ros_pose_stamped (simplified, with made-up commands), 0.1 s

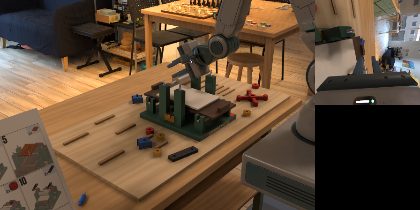R 565 -6 165, 84 -1 -55, 55 -1 84, 24. Base. Camera -227 935 615, 61 -67 -42, -74 -67 -2
pose: {position: {x: 0.5647, y: -0.0058, z: 0.1653}, orientation: {x: 0.626, y: 0.619, z: 0.333, w: 0.339}}
gripper: {position: 0.0241}
base: {forward: 0.0000, left: 0.0000, turn_left: 0.000}

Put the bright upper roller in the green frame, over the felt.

pose: {position: {x: 0.5809, y: -0.0315, z: 0.1875}, orientation: {x: 0.643, y: 0.635, z: 0.301, w: 0.304}}
gripper: {position: 0.0541}
